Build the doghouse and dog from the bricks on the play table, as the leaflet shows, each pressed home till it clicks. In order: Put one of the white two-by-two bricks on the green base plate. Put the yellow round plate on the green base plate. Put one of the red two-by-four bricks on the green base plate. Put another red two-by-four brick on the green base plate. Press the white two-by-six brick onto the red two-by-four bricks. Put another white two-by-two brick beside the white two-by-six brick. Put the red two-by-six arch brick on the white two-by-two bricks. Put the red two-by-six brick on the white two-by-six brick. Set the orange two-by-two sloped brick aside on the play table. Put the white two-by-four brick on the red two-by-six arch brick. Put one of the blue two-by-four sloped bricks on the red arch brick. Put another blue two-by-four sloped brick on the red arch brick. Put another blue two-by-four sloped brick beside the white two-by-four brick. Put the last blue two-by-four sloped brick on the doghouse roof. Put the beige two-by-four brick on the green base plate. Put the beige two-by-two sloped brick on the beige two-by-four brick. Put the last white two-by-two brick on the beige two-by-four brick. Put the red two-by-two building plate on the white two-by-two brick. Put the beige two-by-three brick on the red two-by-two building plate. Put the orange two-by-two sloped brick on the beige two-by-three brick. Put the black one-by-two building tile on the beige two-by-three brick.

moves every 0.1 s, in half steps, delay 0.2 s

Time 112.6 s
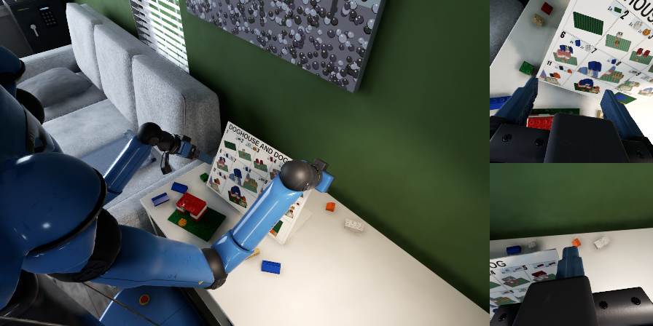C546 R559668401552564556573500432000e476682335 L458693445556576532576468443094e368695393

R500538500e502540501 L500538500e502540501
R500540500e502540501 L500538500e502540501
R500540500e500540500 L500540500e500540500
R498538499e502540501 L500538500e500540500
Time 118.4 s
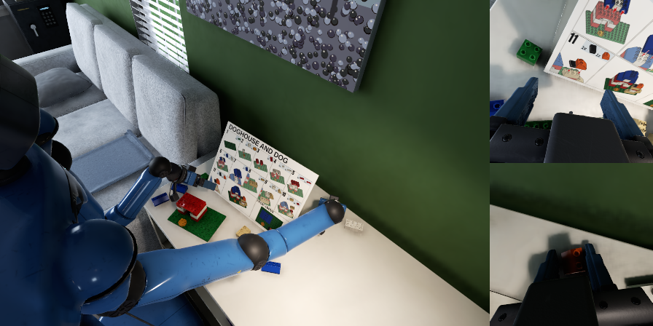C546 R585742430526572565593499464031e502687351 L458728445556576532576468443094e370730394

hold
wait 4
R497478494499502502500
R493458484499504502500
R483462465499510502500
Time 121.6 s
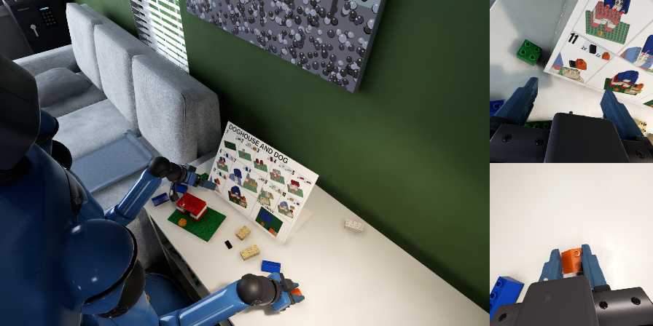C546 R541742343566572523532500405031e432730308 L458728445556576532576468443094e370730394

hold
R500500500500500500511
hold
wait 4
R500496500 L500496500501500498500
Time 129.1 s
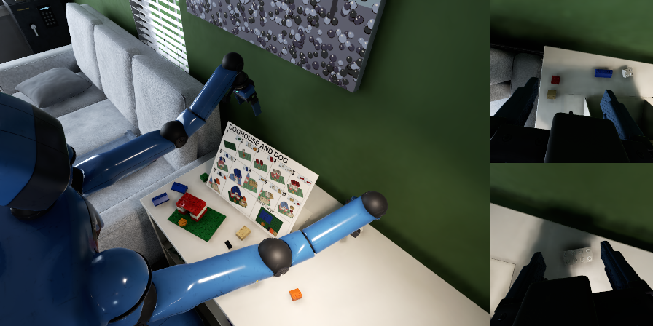C546 R600721407519585550593500463083e517688346 L503679504526594521564500423094e436669449

R500542500e500544500 L500542500e500544500
R500530500e500534500 L498530499e500532500
R498514499 L498514499
hold
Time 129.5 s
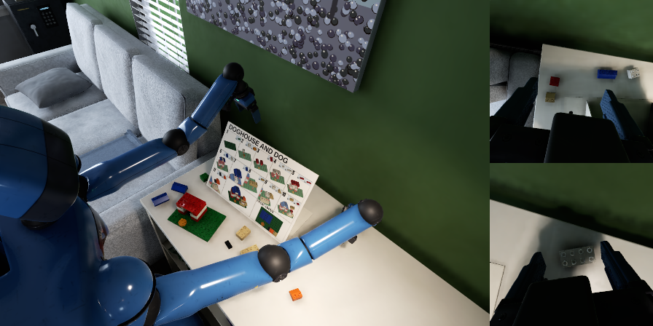C546 R601731407519585550593500463083e517698346 L503689504526594521564500423094e436678449

hold
hold
hold
R504506500500510500496
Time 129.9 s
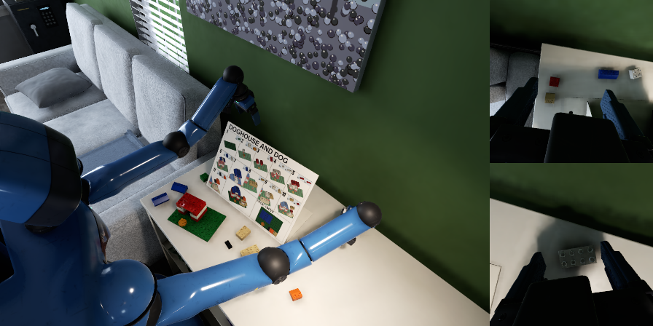C546 R600732407519585550593500463083e517698346 L503689504526594522564500423094e436678449

R507512500500520500500
R507520500500522500500
R505526499498520499500
R504530498498512499500
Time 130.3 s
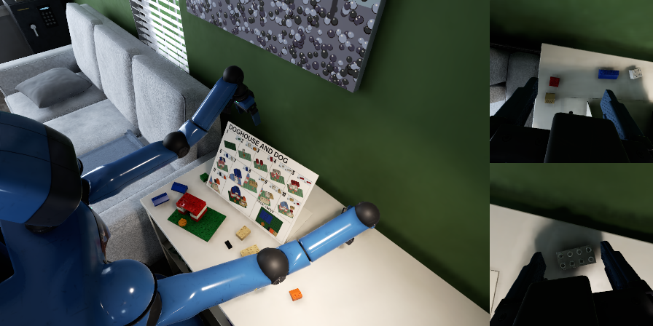C546 R601734407524585547589500455083e516702347 L503690504526594521564500423094e436678449

R501534498500504500460
R501524498500500500460
R500512500500500500460
R500510500500500500490
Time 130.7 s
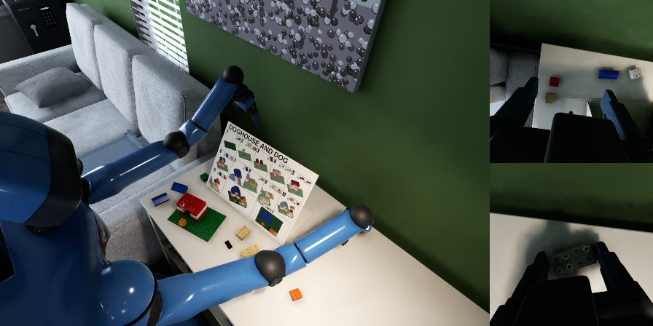C546 R602740407528585545585500448063e515705347 L503690504526594521564500423094e436678449

R500510500499500502490
R500510500499500502490
hold
hold
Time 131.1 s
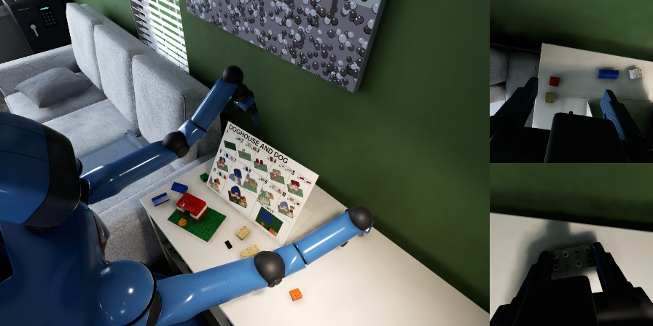C546 R602740407527585546585501448062e515705347 L503689504526594522564500423094e436678449

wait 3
R498490499
R494470499496504502500
R476454498491522508500
R455450498485538514500
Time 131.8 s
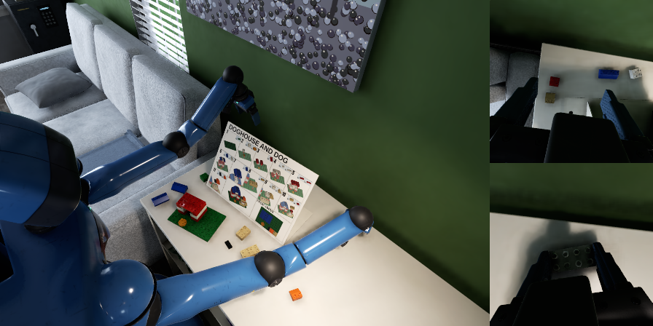C546 R602739407527585545585501447062e515704347 L503690504526594521564500423094e436678449

R445464499482544515500
R449478496483546513500
R461494496487536511500
R473504499492524507500
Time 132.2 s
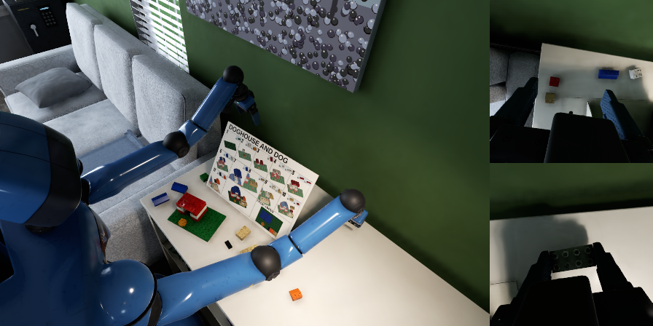C546 R593730406529592528567501426062e511706354 L503689504526594521564500423094e436678449

R485504498495512504500
hold
hold
hold
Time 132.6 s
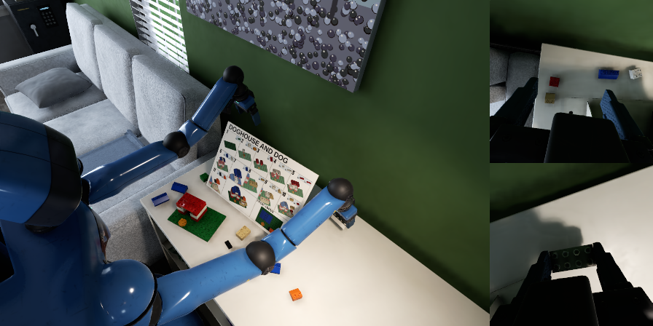C546 R588730406529594518554499416062e509707356 L503690504526594521564500423094e436678449

R500498500 L500498500
R500492500e500494500 L500492500e500494500
R500486500e500486500 L498484499e500488500
R500478500e498480499 L498478499e500480500
R498470499e498474499 L500472500e500474500
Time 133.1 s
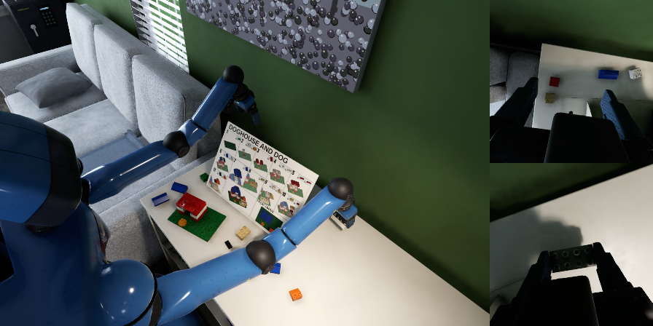C546 R588729406528594518555499416062e509705356 L503688505526594521564500423094e436677449

R498464499e498466499 L500466500e501466498
R500460500e500460500 L498458499e501460498
R500454500e502458501 L498454499e500456500
R500452500e502460501 L500454500e500454500
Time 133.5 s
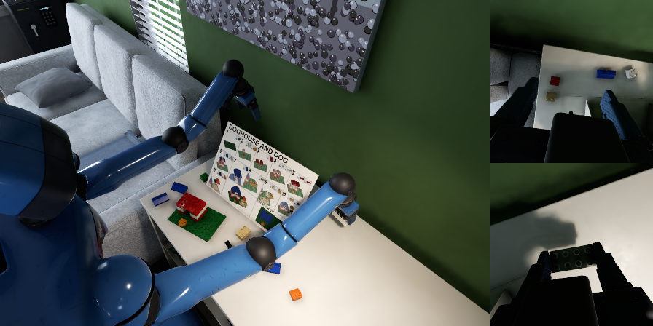C546 R588722406528594518555499416062e509698356 L503682505526594521564500423094e436669449

R500460500e500466500 L500460500e501462498
R500470500e498470499 L500468500e501470498
R500470500e498470499 L500470500e501472498
R498468499e498470499 L500468500e501470498
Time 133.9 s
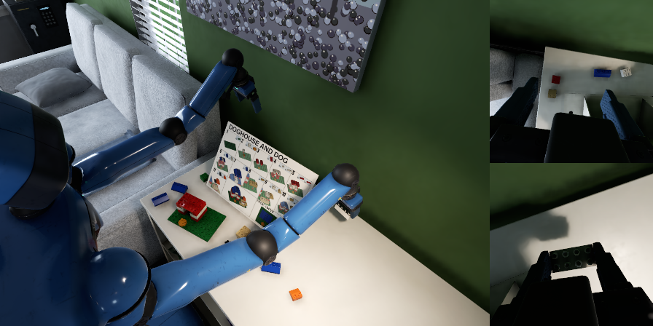C546 R588713406528594518555499416062e509690356 L503672504526594522564500423094e436660449

R498464499e498466499 L498464499e500466500
R500460500e500460500 L498460499e500462500
R500460500e500462500 L498462499e501464498
R500466500e498468499 L500466500e501468498
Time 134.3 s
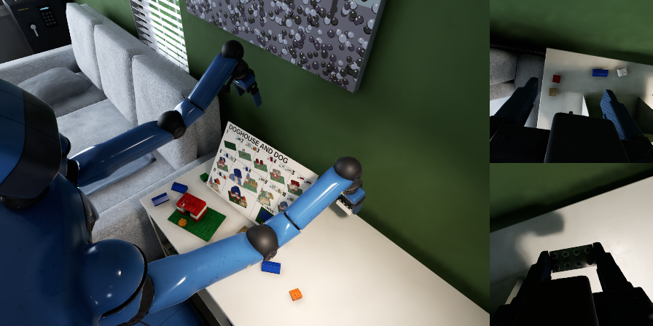C546 R588706406528594518555499416062e509682356 L503665505526594522564500423094e436652449

R500466500e498468499 L500466500e501468498
R500464500e500466500 L500464500e501466498
R498466499e500468500 L500466500e501468498
R498468499e498468499 L498468499e501470498
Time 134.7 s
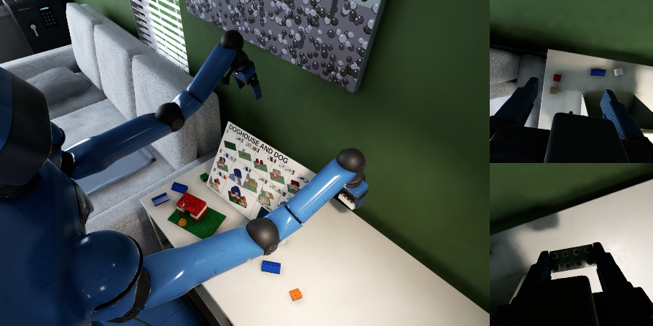C546 R588697406528594518555499416062e510674356 L503656505526594522564500423094e436645449

R500466500e498466499 L498466499e501468498
R500462500e500464500 L500462500e501464498
R500464500e500466500 L500466500e501466498
R500468500e498468499 L500468500e501470498
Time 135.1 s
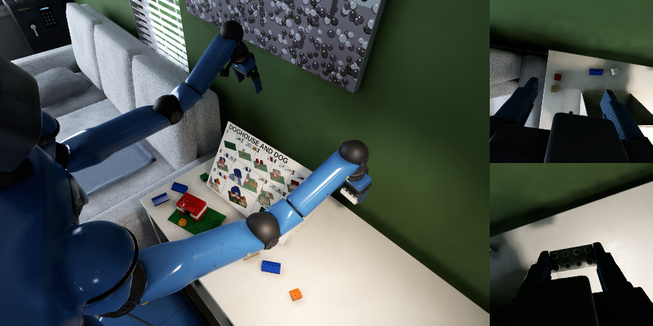C546 R588689406528594518555499416062e509666356 L503648505526594522564500423094e436637449

R498466499e498466499 L498466499e501468498
R498458499e500462500 L498458499e501460498
R500460500e500464500 L498462499e501462498
R500468500e500468500 L500466500e501468498
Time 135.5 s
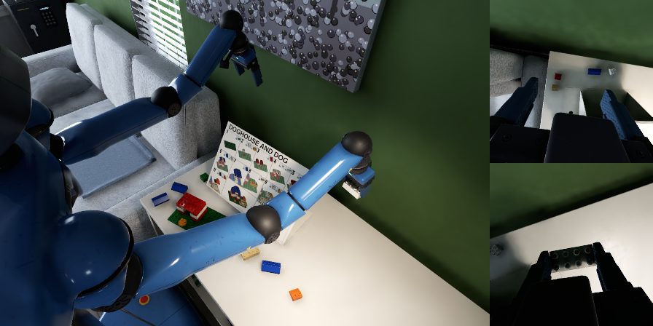C546 R588682406528594518555499416062e509658356 L503642505526594522564500423094e436629449

R500470500e498470499 L500470500e501470498
R500466500e498468499 L500466500e501468498
R499466497e498468499 L500466500e501468498
R499462497e498464499 L498462499e501464498
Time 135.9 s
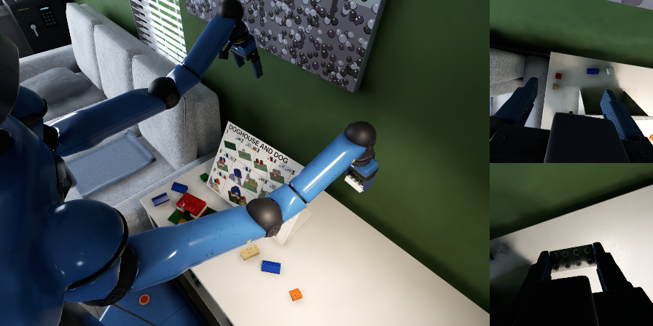C546 R588674406528594518555499416062e509651356 L503633505526594521564500423094e436622449

R498458499e500460500 L498458499e501462498
R500460500e500462500 L498460499e501462498
R500466500e500466500 L500466500e501466498
R500468500e498468499 L500468500e501468498
